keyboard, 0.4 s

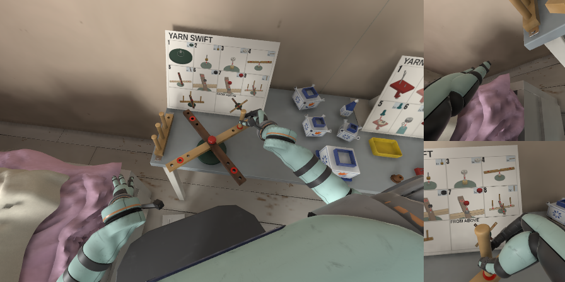R 134 549 405, -62 69 38, 52 0 85, 6, tips 13 24 104, 14 49 106, 5 37 58. L -238 619 130, -11 99 -9, 57 -1 -82, 25, tips 47 -87 63, 23 -121 81, 4 -129 85. Base. Camera 671, 3 87 49, 100 -4 0

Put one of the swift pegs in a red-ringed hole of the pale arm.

R> a1 f5 z2 thumb -1 -6 1 index -1 6 1 L> x1
